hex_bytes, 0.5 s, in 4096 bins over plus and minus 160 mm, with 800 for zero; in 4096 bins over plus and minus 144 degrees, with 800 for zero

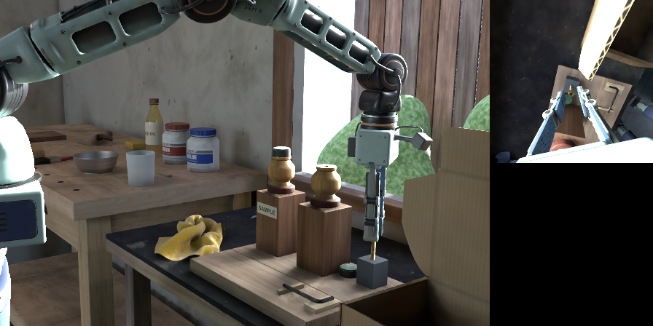R 238 319 1050, 0 100 0, -39 0 -92, 30. Base. Camera 1260, 0 19 98, 100 -1 0

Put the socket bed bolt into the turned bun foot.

8087FE7FC800800800FF4800800800
